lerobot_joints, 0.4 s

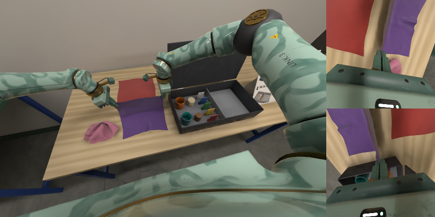R joints 105 16 -128 81 -93 66 -49, 526 -118 134, 4 -1 -100, 100 -3 4, 2. L joints 99 31 -123 81 -78 54 -70, 532 149 126, 2 -34 -94, -100 3 -3, 2. Torso joints 379. Base. Head -14 55. Camera 122 -17 605, 56 -14 -82, -24 -97 0
{"right_j1.pos": 104.6, "right_j2.pos": 16.1, "right_j3.pos": -128.4, "right_j4.pos": 80.5, "right_j5.pos": -92.9, "right_j6.pos": 66.0, "right_j7.pos": -49.1, "right_grip.pos": 2, "left_j1.pos": 98.6, "left_j2.pos": 31.1, "left_j3.pos": -122.6, "left_j4.pos": 80.8, "left_j5.pos": -77.9, "left_j6.pos": 53.9, "left_j7.pos": -70.3, "left_grip.pos": 2, "t1.pos": 379.3, "forward.pos": 0.0, "left.pos": 0.0, "turn_left.pos": 0.0, "pan.pos": -13.9, "tilt.pos": 55.0}

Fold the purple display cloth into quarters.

{"right_j1.pos": 104.4, "right_j2.pos": 19.4, "right_j3.pos": -128.1, "right_j4.pos": 91.9, "right_j5.pos": -104.0, "right_j6.pos": 62.5, "right_j7.pos": -35.4, "right_grip.pos": 0, "left_j1.pos": 100.3, "left_j2.pos": 35.2, "left_j3.pos": -126.5, "left_j4.pos": 92.8, "left_j5.pos": -86.0, "left_j6.pos": 43.5, "left_j7.pos": -56.9, "left_grip.pos": 0, "t1.pos": 378.9, "forward.pos": 0.2, "left.pos": -0.1, "turn_left.pos": 0.0, "pan.pos": -13.8, "tilt.pos": 55.0}
